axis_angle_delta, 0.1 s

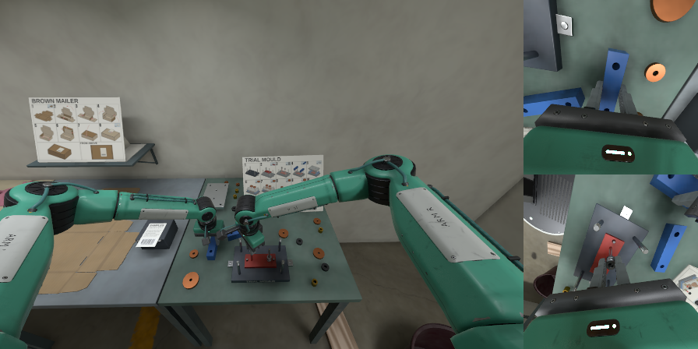R 503 36 116, 0 -1 -100, 81 58 -1, 17. L 584 206 33, 0 1 -100, -1 100 1, 30. Base. Camera 144 0 719, 81 -1 -59, -1 -100 0

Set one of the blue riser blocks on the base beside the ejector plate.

right position: 0.0 0.0 -2.6; rotation: 0.92 -0.35 0.17 0.1; gripper: 0.0
left position: 0.0 0.0 0.0; rotation: 0.82 -0.57 0.05 0.1; gripper: 0.0
base: 0.0 0.0 0.0
